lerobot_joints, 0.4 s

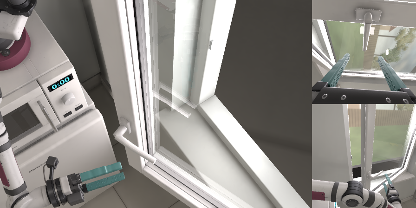R joints -27 92 45 52 112 -82, 338 444 1205, -49 87 0, 1 1 100, 80. Camera 623 610 2238, -42 -9 -90, -18 98 -2
{"j1.pos": -26.9, "j2.pos": 92.3, "j3.pos": 44.5, "j4.pos": 52.0, "j5.pos": 111.6, "j6.pos": -82.4, "grip.pos": 100}

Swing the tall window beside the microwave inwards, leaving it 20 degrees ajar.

{"done": true}
